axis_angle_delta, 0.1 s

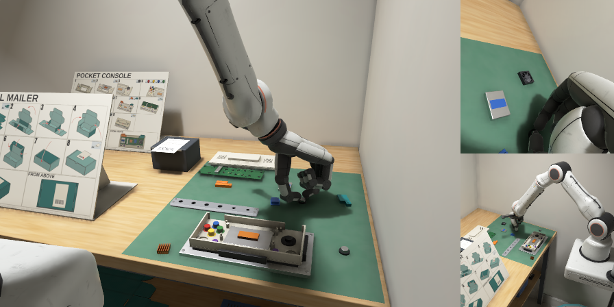R 656 -317 807, -10 -10 -99, 58 -82 2, 0, tips 24 52 155, 26 80 157, 9 62 99, -14 57 89, -30 56 80. Base. Camera -42 -303 1199, 91 21 -36, 21 -98 -4

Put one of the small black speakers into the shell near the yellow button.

position: -0.2 0.2 1.6; gripper: 0.1; thumb: 0.1 0.8 -0.3; index: 0.1 -0.6 -0.3; middle: 0.0 0.0 -0.4; ring: 0.0 0.0 -0.4; little: 0.1 0.1 -0.3
